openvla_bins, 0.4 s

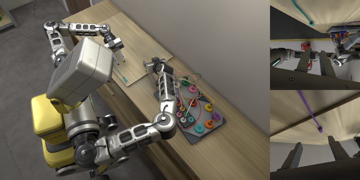R 89 -156 1104, -25 -33 91, -95 28 -16, 62. L -79 -157 1065, 43 87 -22, 89 -45 -3, 24. Base. Camera 928, -1 -51 -86

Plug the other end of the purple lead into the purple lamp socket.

124 127 132 128 128 128 55 128 128 128 127 128 127 55 128 128 128
